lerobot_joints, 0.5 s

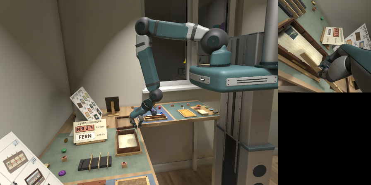R joints 29 67 127 -55 -25, 413 -199 88, -2 -28 -96, 98 -17 2, 0, tips 15 38 125, 25 51 126, 6 53 126. Torso joints 881. Base. Camera 442 748 503, -5 -98 -21, -100 7 -5
{"j1.pos": 29.4, "j2.pos": 66.9, "j3.pos": 126.9, "j4.pos": -55.1, "j5.pos": -24.7, "grip.pos": 0, "thumb_x.pos": 15.0, "thumb_y.pos": 38.0, "thumb_z.pos": 124.6, "index_x.pos": 24.9, "index_y.pos": 50.9, "index_z.pos": 126.0, "middle_x.pos": 6.5, "middle_y.pos": 52.6, "middle_z.pos": 125.7, "t1.pos": 881.3, "forward.pos": 0.0, "left.pos": 0.0, "turn_left.pos": 0.0}

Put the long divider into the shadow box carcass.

{"j1.pos": 29.4, "j2.pos": 66.9, "j3.pos": 126.8, "j4.pos": -55.0, "j5.pos": -24.8, "grip.pos": 0, "thumb_x.pos": 15.8, "thumb_y.pos": 46.0, "thumb_z.pos": 122.8, "index_x.pos": 23.7, "index_y.pos": 47.2, "index_z.pos": 124.7, "middle_x.pos": 6.0, "middle_y.pos": 48.1, "middle_z.pos": 123.6, "t1.pos": 881.3, "forward.pos": 27.3, "left.pos": 0.6, "turn_left.pos": 2.6}
